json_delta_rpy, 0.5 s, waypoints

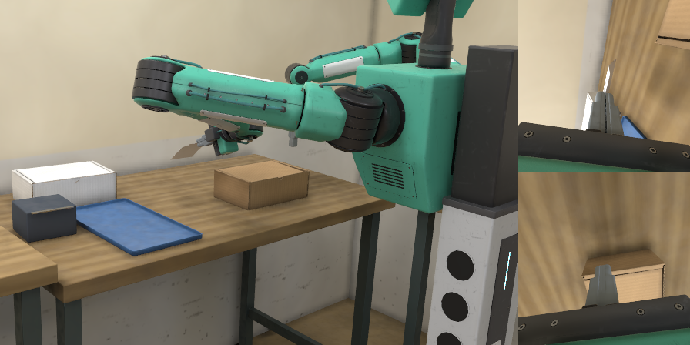R 616 -141 146, 1 1 -100, -100 0 -1, 0. L 623 212 185, 91 0 -42, -42 0 -91, 0. Base. Camera -781 1307 571, 71 -66 -25, -67 -74 5

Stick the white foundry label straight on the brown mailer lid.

{"right": {"position": {"x": 0.3, "y": -1.0, "z": -0.8}}, "left": {"position": {"x": -58.1, "y": -198.7, "z": -8.8}, "rotation": {"roll": 0.0, "pitch": 0.1, "yaw": -0.1}}, "base": {"forward": 0.1, "left": 0.1, "turn_left": 0.0}}
